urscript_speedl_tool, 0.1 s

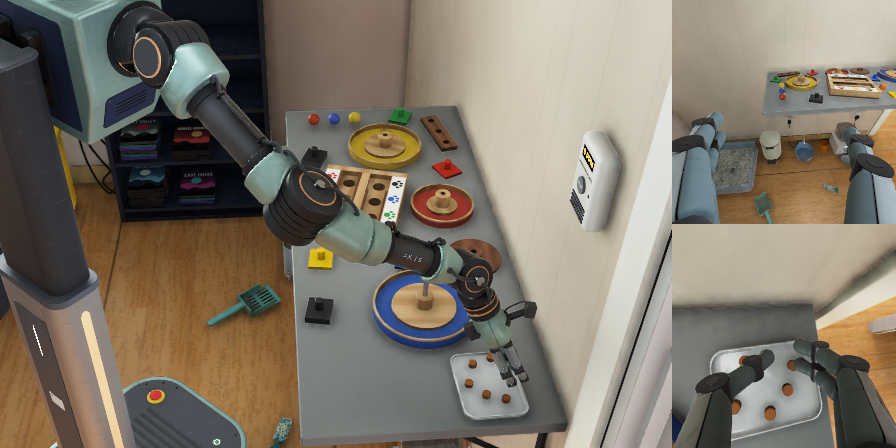R 326 1149 1003, 45 88 -15, 1 -17 -99, 20, tips 0 -19 145, 12 18 146, -12 18 146. L -422 1015 1900, 94 34 2, -1 8 -100, 126, tips 0 75 145, 12 -74 147, -12 -74 147. Base. Camera 1213, 0 63 78, 100 0 0

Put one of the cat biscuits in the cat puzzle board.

speedl(in_tool([-0.014, 0.004, 0.023, -0.01, -0.02, 0.03]), a=5) # right
rq_move(213) # right
set_thumb([0.000, 0.000, 0.000]) # right
set_index([0.000, 0.000, 0.000]) # right
set_middle([0.000, 0.000, 0.000]) # right
speedl(in_tool([0.000, 0.000, 0.000, 0.00, 0.00, 0.00]), a=5) # left
rq_move(0) # left
set_thumb([0.000, 0.000, 0.000]) # left
set_index([0.000, 0.000, 0.000]) # left
set_middle([0.000, 0.000, 0.000]) # left
set_base([0.000, 0.000, 0.00])
